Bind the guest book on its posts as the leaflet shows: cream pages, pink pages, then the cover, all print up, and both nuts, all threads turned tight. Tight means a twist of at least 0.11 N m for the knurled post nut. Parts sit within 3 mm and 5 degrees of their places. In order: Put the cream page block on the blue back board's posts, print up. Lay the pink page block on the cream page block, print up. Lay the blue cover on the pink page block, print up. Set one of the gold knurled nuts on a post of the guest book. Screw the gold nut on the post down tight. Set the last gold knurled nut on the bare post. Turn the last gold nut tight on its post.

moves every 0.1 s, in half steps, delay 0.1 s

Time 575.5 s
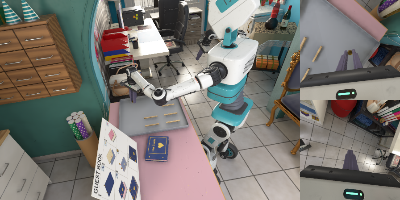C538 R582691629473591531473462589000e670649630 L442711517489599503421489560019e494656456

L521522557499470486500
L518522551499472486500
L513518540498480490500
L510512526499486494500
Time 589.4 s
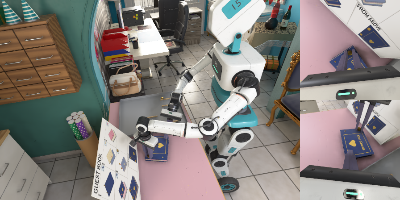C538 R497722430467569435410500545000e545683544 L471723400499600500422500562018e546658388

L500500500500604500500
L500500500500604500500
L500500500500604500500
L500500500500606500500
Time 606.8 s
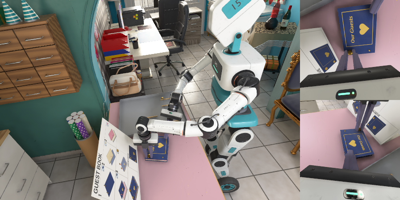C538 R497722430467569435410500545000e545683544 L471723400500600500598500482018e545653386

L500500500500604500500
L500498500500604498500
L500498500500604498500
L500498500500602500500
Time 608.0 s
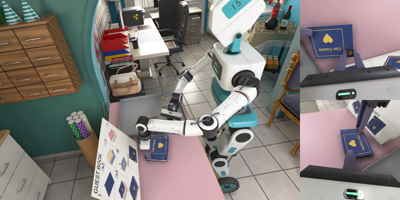C538 R497722430467569435410500545000e545683544 L472723400500600500497500400027e545651386

hold
hold
hold
L500502500500460500500
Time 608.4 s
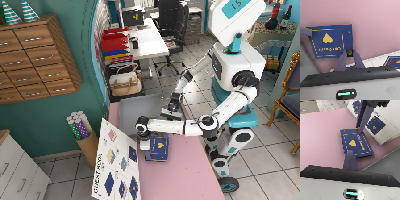C538 R497722430467569435410500545000e545683544 L472723400500600500497500400027e545651386

L500502500500418500500
L500500500500400500500
L500500500500394500500
L498500500500392500500
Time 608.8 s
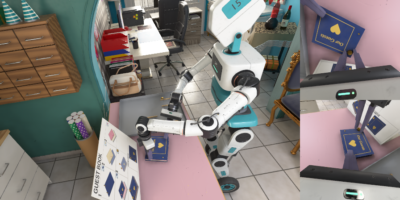C538 R497722430467569435410500545000e545683544 L472723400500600499553499415027e545652386

L498500500500392500500
L500500500500390500500
L500502500500390500500
L500502500500392500500
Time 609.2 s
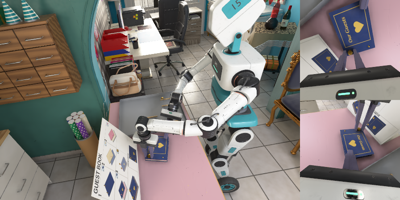C538 R497722430467569435410500545000e545683544 L472723400501600500598499481027e545653387

L500502500500392500500
L500500500500392502500e502514500
L500500500500392502500
L500500498500390500500
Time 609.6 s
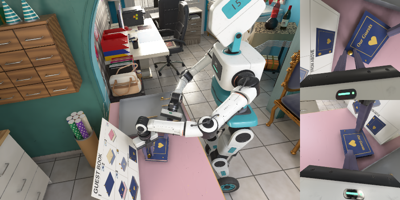C538 R497722430467569435410500545000e545683544 L472723401500600500575500566027e546655387

L498500499500390500500
L498502500500392500500
L500502500500392500500
L500500500500392500500
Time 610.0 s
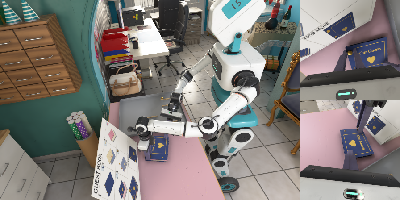C538 R497722430467569435410500545000e545683544 L471723400500600500502500600027e546656387

L500500500500392500500
L500500500500392500500
L500502500500392500500
L498500500500390500500
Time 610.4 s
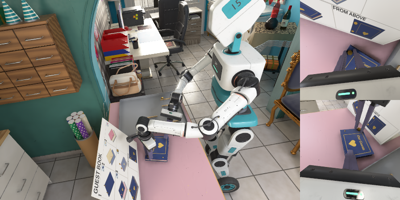C538 R497722430467569435410500545000e545683544 L472723400500600500437499577027e546657387

L500500500500390500500
L500502500500392500500
L500502498500392498500
L500500500500392498500
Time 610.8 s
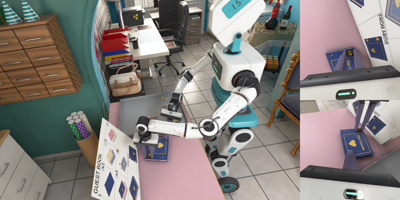C538 R497722430467569435410500545000e545683544 L472723400499600500400499506027e546659388

L500500500500390500500
L500502500500390500500
L500502500500396500500
L500500500500420500500
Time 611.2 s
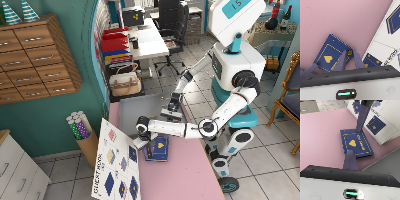C538 R497722430467569435410500545000e545683544 L472723400500600500427500431027e546660389

L500500500500448500500
L500500500500474500500
hold
hold
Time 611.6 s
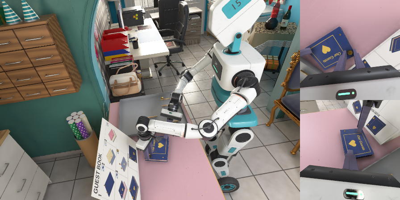C538 R497722430467569435410500545000e545683544 L472723400500600500454500411027e546661389

L498502499500500498485
hold
hold
hold
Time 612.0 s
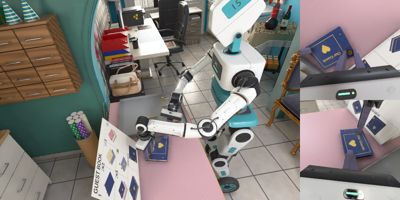C538 R497722430467569435410500545000e545683544 L471723400501600500454500411020e545661390

hold
hold
L500500500500508502492
L500500500500542502500
L500500500500578500500
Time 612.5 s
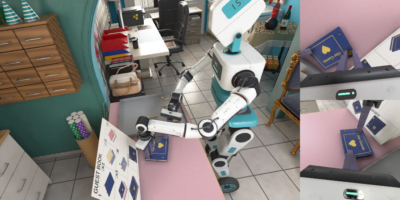C538 R497722430467569435410500545000e545683544 L471723400500600500449500414019e546661390

L500500498500596498500
L500500498500602500500
L500500498500604500500
L500500498500604500500
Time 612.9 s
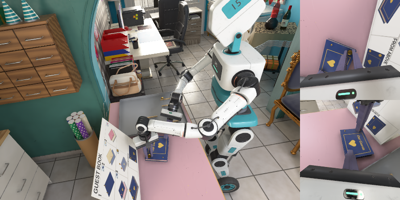C538 R497722430467569435410500545000e545683544 L472723400500600500405500470019e546659389

L500500498500604500500
L498500499500604500500
L498500499500604500500
L498500499500604500500
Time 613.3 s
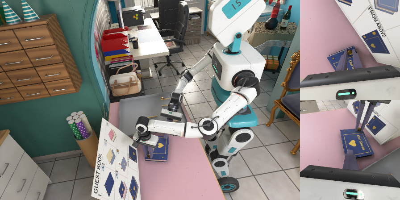C538 R497722430467569435410500545000e545683544 L472723400500600500416500554019e546657388

L500500498500606502500
L498500499500606502500
L498500500500604500500
L498500500500604500500
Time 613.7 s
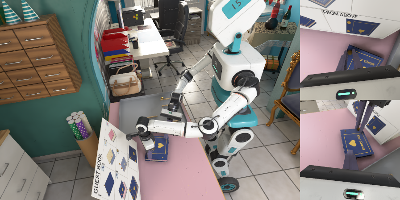C538 R497722430467569435410500545000e545683544 L472723400500600500470500595019e546656387

L500500500500606500500
L500500500500606500500
L500500500500604500500
L500498500500604500500
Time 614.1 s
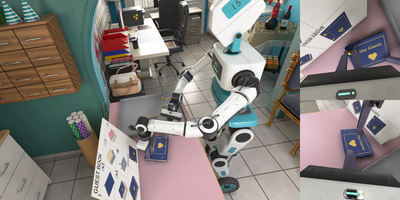C538 R497722430467569435410500545000e545683544 L472723400500600500546500589019e545655387

L500498502500606500500
L500500502502606500500
L500500502501604498504
L500500500500604498500
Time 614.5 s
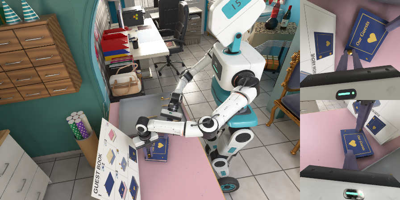C538 R497722430467569435410500545000e545683544 L471723400500600500598500521018e545653387

L500500502500606500500
L502500501500606500500
L502500501500606500500
L502500500500606498500
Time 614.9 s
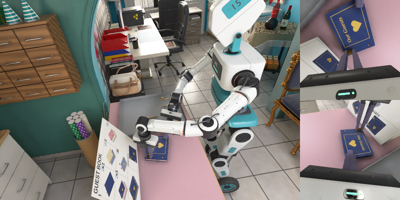C538 R497722430467569435410500545000e545683544 L471723400499600500584500445018e545653386

L502500500500606498500
L502500500500604498500
L502500500500602498500
L502500500500594498500
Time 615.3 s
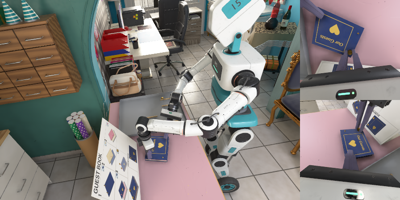C538 R497722430467569435410500545000e545683544 L471723400500600500531500405018e545652386

L500500500500558500500
L500500500500520500510
L500500500500504500509
hold
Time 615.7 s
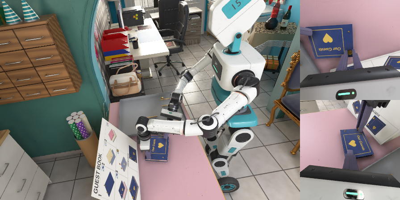C538 R497722430467569435410500545000e545683544 L471723400500600500497500400018e545651386

hold
hold
hold
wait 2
R499486504 L502476500500498500500
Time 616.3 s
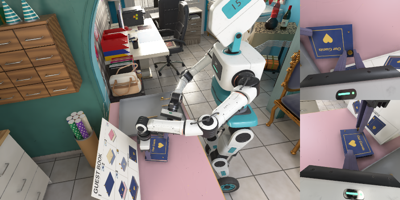C538 R497722430467569435410500545000e545683544 L472723400500600500496500400027e545651386

R499462506 L504452501500492502500
R499438515504498499500 L510440506499482504500
R499432529508496500533 L517442510499472504500
R498442554515494501500 L522454513501466506500
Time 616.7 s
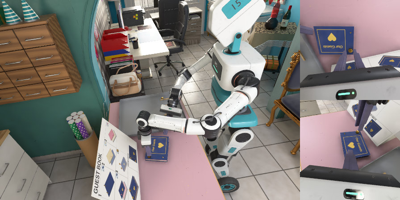C538 R497711434468571437410499543000e541678546 L474711402497600499509499400027e548647382

R497460577518492500500 L522468513501464506500
R497476593522488499500 L522478513501464506500
R497490603524486498500 L520482514502464508500
R498496607524486498500 L521486512504464507500
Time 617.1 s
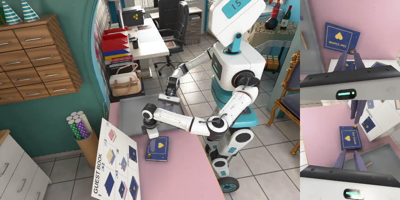C538 R496705450472579445407493537033e538673554 L478706404493600499532501405027e551646378

R498498607526486498500 L521488512503464505500
R496502608526486496500 L522490513503464505500
R498506607526486496500 L522490513504464507500
R499510609526484496500 L522490513506464507500
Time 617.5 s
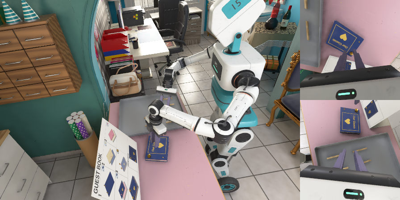C538 R496705473478588458404489526033e537666568 L482703407487599498556505418027e556646374

R499512609523484495500 L522490513506466507500
R496512608523484495500 L522492513506466507500
R498514607523484495500 L521490512506464507500
R500516607523484493500 L521490512506464507500
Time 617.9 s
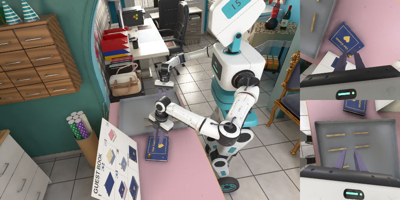C538 R496707500486595473401489510033e539661582 L488701410481598498578513438027e562646369

R498516607523484493500 L522490513506466507500
R498518605523484493500 L522490513508466508500
R498520605523484493500 L521490512508464508500
R499518601521486491500 L522490513508464508500
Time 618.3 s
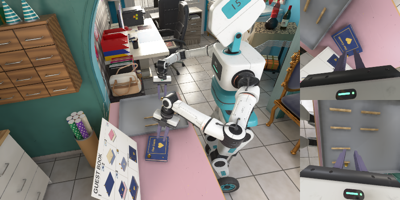C538 R496711523494599488400494496033e542657591 L492699413476597497590521462027e566646367

R499518593519486492500 L520490514510466506500
R498514572515490494500 L520490514510466508500
R499510549511492495500 L522490513510466508500
R500504525 L524492513510466508500
